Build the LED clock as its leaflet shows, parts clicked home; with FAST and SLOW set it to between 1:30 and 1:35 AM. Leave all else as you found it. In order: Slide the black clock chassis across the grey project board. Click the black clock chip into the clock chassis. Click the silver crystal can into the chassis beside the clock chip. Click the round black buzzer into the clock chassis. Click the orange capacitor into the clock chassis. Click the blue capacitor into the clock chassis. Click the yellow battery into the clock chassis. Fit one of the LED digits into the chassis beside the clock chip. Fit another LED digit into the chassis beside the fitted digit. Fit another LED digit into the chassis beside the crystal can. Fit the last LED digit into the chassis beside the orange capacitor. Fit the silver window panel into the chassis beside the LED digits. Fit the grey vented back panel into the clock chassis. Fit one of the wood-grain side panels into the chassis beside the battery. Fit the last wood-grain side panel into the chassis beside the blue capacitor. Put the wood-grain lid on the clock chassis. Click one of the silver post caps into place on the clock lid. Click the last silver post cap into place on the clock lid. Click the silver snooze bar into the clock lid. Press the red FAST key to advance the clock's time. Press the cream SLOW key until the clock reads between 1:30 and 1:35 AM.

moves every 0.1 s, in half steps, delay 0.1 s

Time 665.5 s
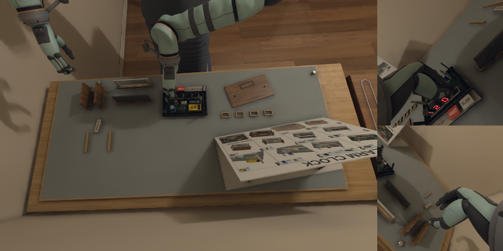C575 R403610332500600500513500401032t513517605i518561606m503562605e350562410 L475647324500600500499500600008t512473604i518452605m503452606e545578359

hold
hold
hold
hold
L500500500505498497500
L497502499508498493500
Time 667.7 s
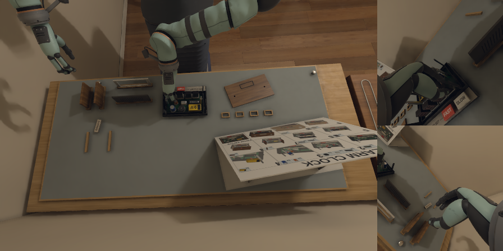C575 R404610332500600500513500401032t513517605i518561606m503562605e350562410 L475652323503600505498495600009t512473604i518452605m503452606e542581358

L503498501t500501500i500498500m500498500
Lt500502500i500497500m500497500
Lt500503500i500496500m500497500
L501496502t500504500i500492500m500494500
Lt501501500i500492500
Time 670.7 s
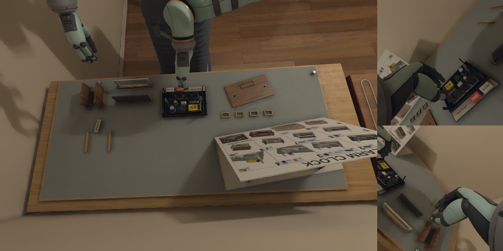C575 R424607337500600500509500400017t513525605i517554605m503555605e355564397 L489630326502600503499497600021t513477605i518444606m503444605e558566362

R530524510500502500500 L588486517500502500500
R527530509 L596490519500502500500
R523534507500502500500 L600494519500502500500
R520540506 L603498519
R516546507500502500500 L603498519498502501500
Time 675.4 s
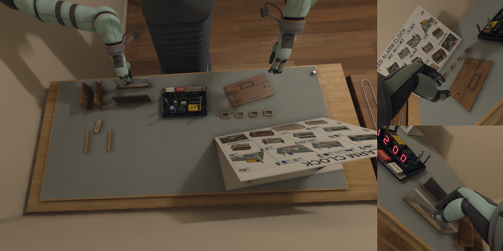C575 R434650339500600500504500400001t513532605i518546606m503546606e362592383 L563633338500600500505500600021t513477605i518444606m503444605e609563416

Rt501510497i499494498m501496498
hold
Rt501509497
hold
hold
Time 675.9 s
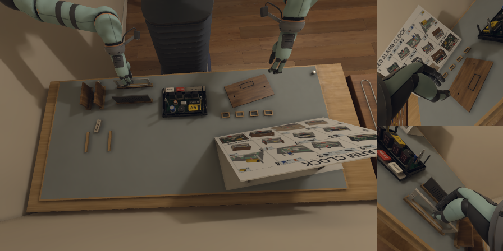C575 R434650339500600500504500400001t513532605i517546605m504546605e362592383 L563633338500600500505500600021t513477605i518444606m503444605e609563416

R498486501
R499476503
R502472503
R505468501
R513468502
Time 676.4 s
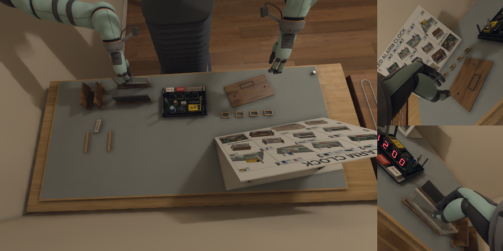C575 R434646339500600500504500400001t513532605i517546606m504546605e362590382 L563633338500600500505500600021t513477605i518444606m503444605e609563416

R523472503
R532476502
R540478501
R548482501
R558486502
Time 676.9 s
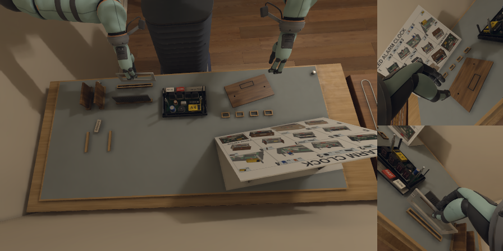C575 R444639339499600500504500400001t513532605i517546606m504546605e370588374 L563633338500600500505500600021t513477605i518444606m503444605e609563416

R569490502499500498500
R581492502
R592494500
R597496502
R593496499
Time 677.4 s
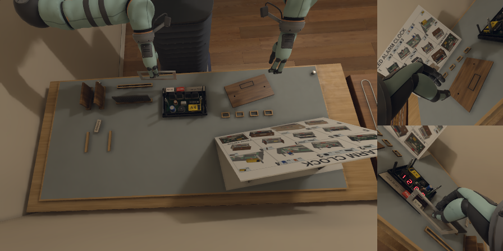C575 R465638339500600500504500400001t513532605i517546606m504546605e386590363 L563633338500600500504500600021t513477605i518444606m503444605e609563416

R584496496499498498500
R567496494
R549496491
R530498484
R514500477
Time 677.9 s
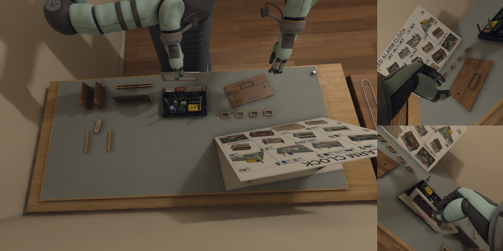C575 R485638336500600500504500400001t513532605i517546606m504546605e408590356 L564633338500600500504500600021t513477605i518444606m503444605e609563416

R505510478
R499520482
R498522492
R497518499
R498508501
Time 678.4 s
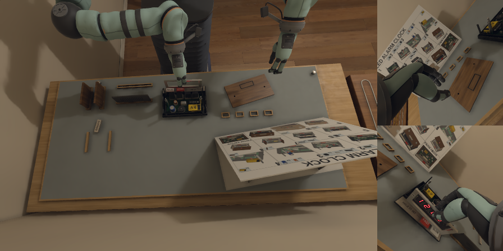C575 R486643332500600500504500400001t513532605i517546606m504546605e410594356 L564633338500600500505500600021t513477605i518444606m503444605e609563416

hold
hold
hold
hold
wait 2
R495496503
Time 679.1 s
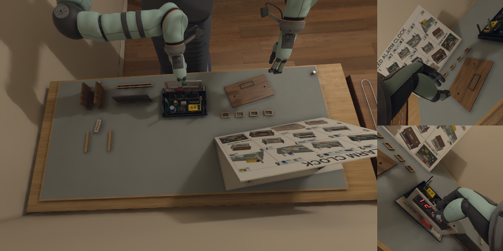C575 R486644332500600500504500400001t513532605i517546606m504546605e410595356 L564633338500600500505500600021t513477605i518444606m503444605e609563416

hold
hold
hold
R499498498498496504500
R498498497496492505500
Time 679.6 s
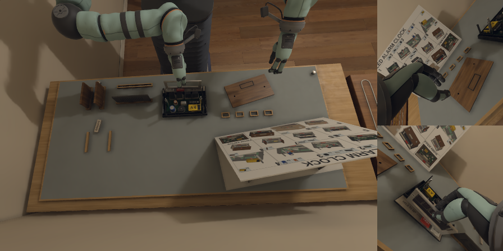C575 R486644332500600500504500400001t513532605i517546606m504546605e409595356 L564633338500600500505500600021t513477605i518444606m503444605e609563416

R499498494
R498498492t500509497i500494498m500497499
R497496488
R498496485
R499498491
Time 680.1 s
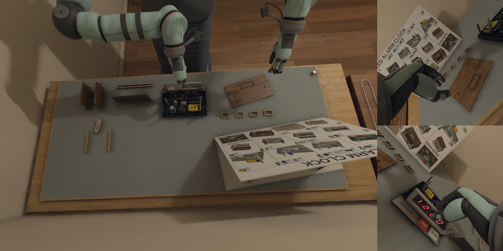C575 R486644329498600498508498400001t513533604i517546606m504546606e409595356 L564633338500600500505500600021t513477605i518444606m503444605e609563416

R499500498
R499502503
R498502504
R497502502
R498502501
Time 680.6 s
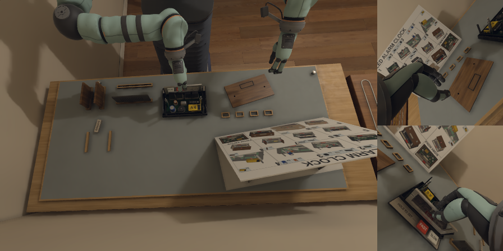C575 R486645327498600498508498400001t513533604i518546606m504546606e410596356 L564633338500600500505500600021t513477605i518444606m503444605e609563416

R501502502
R502500503
R502500503
R499502503
R497504502
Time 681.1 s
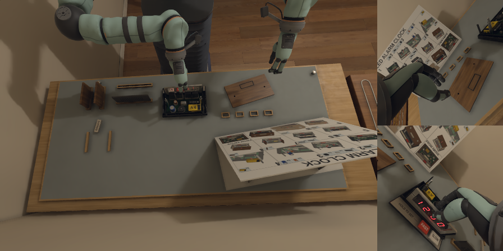C575 R486646327498600498508498400001t512533604i518546606m504546606e410597356 L564633338500600500505500600021t513477605i518444606m503444605e609563416

R497506502501500497500
R497506502500500496500
R497504502500500496500
R497506502
R497506502501498497500
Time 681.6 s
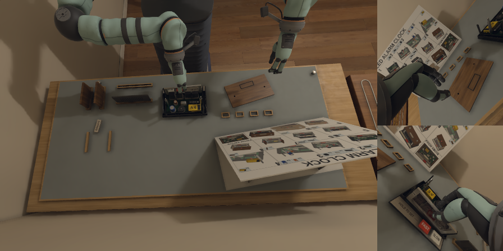C575 R486647327501600498508498400001t512533604i518546606m504546606e409598357 L564633338500600500505500600021t513477605i518444606m503444605e609563416

hold
Rt502509497
R497504502
hold
hold
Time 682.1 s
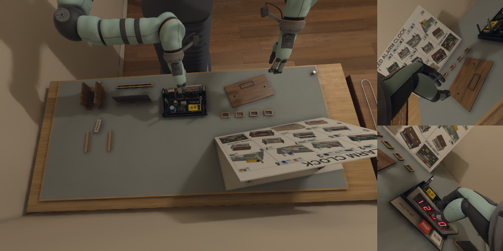C575 R486648327502600498508498400000t513533604i518546606m504546606e408599357 L564633338500600500505500600021t513477605i518444606m503444605e609563416

R497494502
R498486501
R499480503
R498478504
hold
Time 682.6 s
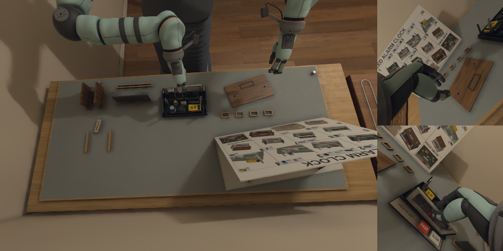C575 R486646327502600498509498400001t513533604i518546606m504546606e408597357 L564633338500600500505500600021t513477605i518444606m503444605e609563416

R499494503
hold
R498496501
hold
hold
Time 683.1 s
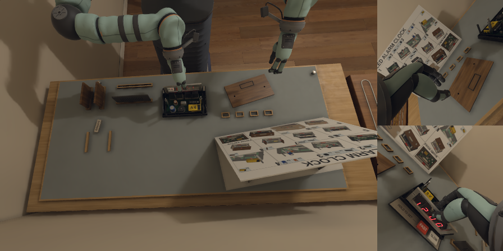C575 R486644327502600498509498400001t513533604i518546606m504546606e408597357 L564633338500600500505500600021t513477605i518444606m503444605e609563416

R501498502498502508500
R503500501496502516500
R503500501497500514500
R501500502
R498502504
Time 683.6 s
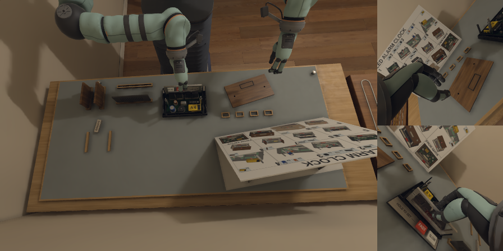C575 R486644327493600496508497400001t513533604i518546606m504546606e412595356 L564633338500600500505500600021t513477605i518444606m503444605e609563416

R497502502
R497502502
R499502503
R502502503
R504500502
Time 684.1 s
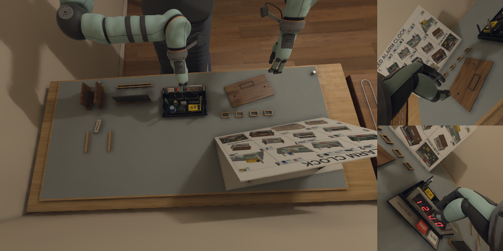C575 R486646327493600496508497400001t513533604i518546606m504546606e413596356 L564633338500600500505500600021t513477605i518444606m503444605e609563416

R501500502
R499502503
R498504501499500498500
R497504502500500496500
R495502503
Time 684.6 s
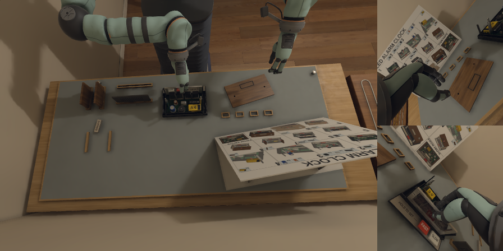C575 R487647327493600496508497400001t513533604i518546606m504546606e413597356 L564633338500600500505500600021t513477605i518444606m503444605e609563416

R494502501500500496500
R494502501500500496500
hold
hold
hold
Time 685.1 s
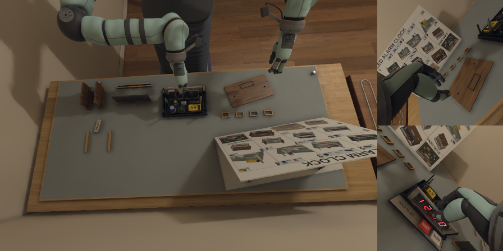C575 R486648327497600496508496400001t513533604i518546606m504546606e411598357 L564633338500600500505500600021t513477605i518444606m503444605e609563416

hold
hold
hold
Rt501504499i500496499m500498499
Rt499500500i500499500m500499500
Rt500499500i500501500m500501500
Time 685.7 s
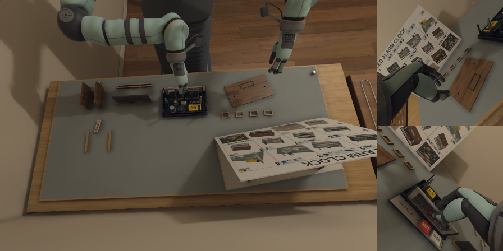C575 R486648327497600496508496400001t513532605i518546606m504546606e411598357 L564633338500600500505500600021t513477605i518444606m503444605e609563416

R498494501t500499500i500502500m500502500
R498482501t500498500i500503500m500503500
R497470502t500497500i500503500m500503500
R498470504t500496500i500505500m500505500
R499476503i500503500
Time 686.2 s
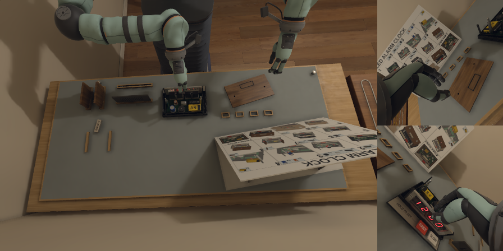C575 R486645327497600496508496400008t513529605i518550606m504549606e410597356 L564633338500600500505500600021t513477605i518444606m503444605e609563416

R498486501
Ri500500499m500500499
hold
hold
hold
R497484502t500497499i500503500m500503500
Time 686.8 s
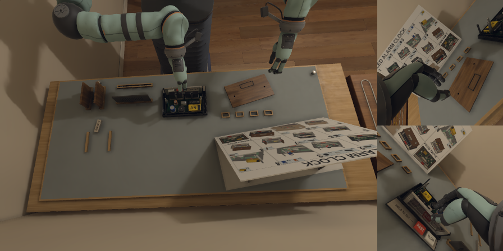C575 R486643327497600496508496400012t513527605i518552605m504552605e410595356 L564633338500600500505500600021t513477605i518444606m503444605e609563416

R494472501
R484474500502502499500t500497500
R469480500
R450484498
R431490495502502499500
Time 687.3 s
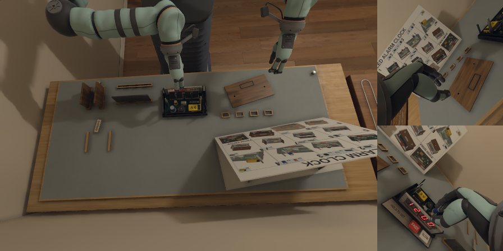C575 R483638327497600497507497400019t513523604i518555605m504555605e407592356 L564633338499600500505500600021t513477605i518444606m503444605e609563416

R416494493
R404496493502502499500
R400498493503502498500
R402498492503502498500
R406498492502502499500
